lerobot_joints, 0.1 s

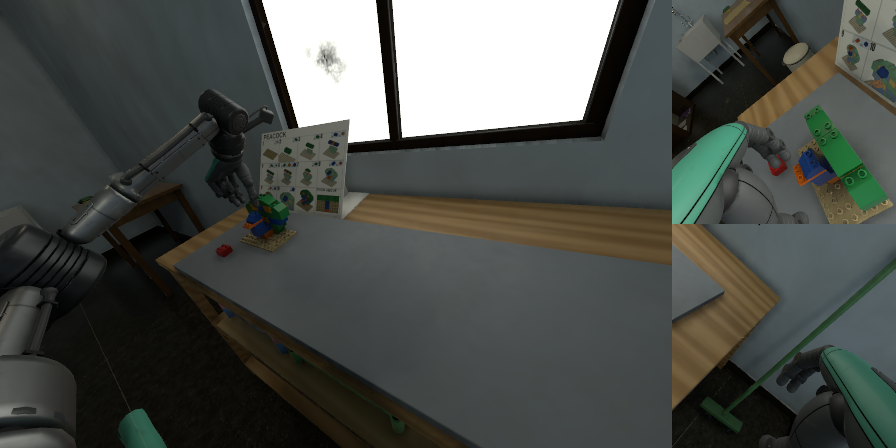R joints 148 104 -77 120 99 -99 13, 403 -425 221, 0 0 -100, 100 8 0, 54, tips 15 12 124, 24 81 126, 7 81 125, -10 40 66, -21 39 59. L joints 142 76 -98 89 57 -111 87, 534 561 162, 3 0 -100, -4 -100 0, 56, tips 15 -11 124, 23 -82 125, 6 -82 125, -10 -40 60, -22 -41 54. Torso joints 70. Base. Head 35 12. Camera 253 54 345, 66 56 -50, 53 -82 -22
{"right_j1.pos": 147.8, "right_j2.pos": 103.8, "right_j3.pos": -76.7, "right_j4.pos": 119.7, "right_j5.pos": 98.9, "right_j6.pos": -98.9, "right_j7.pos": 13.0, "right_grip.pos": 57, "right_thumb_x.pos": 15.1, "right_thumb_y.pos": 11.8, "right_thumb_z.pos": 124.4, "right_index_x.pos": 23.5, "right_index_y.pos": 81.0, "right_index_z.pos": 125.5, "right_middle_x.pos": 6.6, "right_middle_y.pos": 81.2, "right_middle_z.pos": 125.3, "right_ring_x.pos": -9.9, "right_ring_y.pos": 40.4, "right_ring_z.pos": 66.0, "right_little_x.pos": -21.0, "right_little_y.pos": 39.3, "right_little_z.pos": 59.3, "left_j1.pos": 142.0, "left_j2.pos": 76.5, "left_j3.pos": -98.3, "left_j4.pos": 88.9, "left_j5.pos": 56.9, "left_j6.pos": -111.5, "left_j7.pos": 86.9, "left_grip.pos": 58, "left_thumb_x.pos": 14.8, "left_thumb_y.pos": -11.4, "left_thumb_z.pos": 124.3, "left_index_x.pos": 23.4, "left_index_y.pos": -82.3, "left_index_z.pos": 125.4, "left_middle_x.pos": 6.5, "left_middle_y.pos": -81.8, "left_middle_z.pos": 124.9, "left_ring_x.pos": -10.2, "left_ring_y.pos": -39.8, "left_ring_z.pos": 60.2, "left_little_x.pos": -22.1, "left_little_y.pos": -40.8, "left_little_z.pos": 53.9, "t1.pos": 69.9, "forward.pos": 0.0, "left.pos": 0.0, "turn_left.pos": 0.0, "pan.pos": 35.2, "tilt.pos": 11.8}

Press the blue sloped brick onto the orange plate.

{"right_j1.pos": 147.9, "right_j2.pos": 103.7, "right_j3.pos": -76.5, "right_j4.pos": 119.7, "right_j5.pos": 98.9, "right_j6.pos": -99.1, "right_j7.pos": 13.0, "right_grip.pos": 57, "right_thumb_x.pos": 15.2, "right_thumb_y.pos": 11.6, "right_thumb_z.pos": 124.3, "right_index_x.pos": 23.5, "right_index_y.pos": 81.1, "right_index_z.pos": 124.9, "right_middle_x.pos": 6.6, "right_middle_y.pos": 81.7, "right_middle_z.pos": 125.2, "right_ring_x.pos": -10.0, "right_ring_y.pos": 40.4, "right_ring_z.pos": 65.4, "right_little_x.pos": -21.4, "right_little_y.pos": 39.3, "right_little_z.pos": 58.7, "left_j1.pos": 151.9, "left_j2.pos": 73.7, "left_j3.pos": -106.6, "left_j4.pos": 91.7, "left_j5.pos": 61.7, "left_j6.pos": -115.3, "left_j7.pos": 90.6, "left_grip.pos": 83, "left_thumb_x.pos": 14.8, "left_thumb_y.pos": 1.0, "left_thumb_z.pos": 124.3, "left_index_x.pos": 23.4, "left_index_y.pos": -94.2, "left_index_z.pos": 125.3, "left_middle_x.pos": 6.5, "left_middle_y.pos": -94.1, "left_middle_z.pos": 124.9, "left_ring_x.pos": -10.3, "left_ring_y.pos": -40.2, "left_ring_z.pos": 62.2, "left_little_x.pos": -21.5, "left_little_y.pos": -39.6, "left_little_z.pos": 57.9, "t1.pos": 69.2, "forward.pos": 0.0, "left.pos": -0.2, "turn_left.pos": 0.0, "pan.pos": 35.2, "tilt.pos": 11.8}
